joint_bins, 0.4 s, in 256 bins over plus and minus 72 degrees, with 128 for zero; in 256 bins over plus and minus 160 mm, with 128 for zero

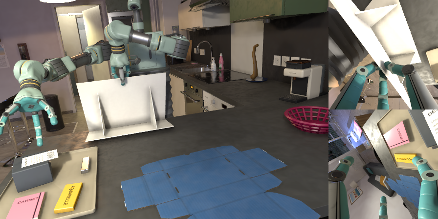R joints 78 35 -62 48 -123 60 38, 804 -346 215, 71 18 -68, -54 76 -37, 142, tips 0 -80 147, 69 40 146, -69 40 147. L joints 88 -3 -71 89 -125 134 54, 369 -104 263, -29 -4 -96, 95 13 -29, 0, tips 0 10 146, 5 -3 146, -5 -3 146. Torso joints 478. Base. Camera 1479 13 451, -95 6 -30, 9 99 -9

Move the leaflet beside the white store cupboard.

128 128 128 128 128 128 128 255 128 128 128 128 128 128 128 128 128 129 122 133 148 125 131 151 42 128 128 128 128 128 128 128 128 128 128 128 128 128
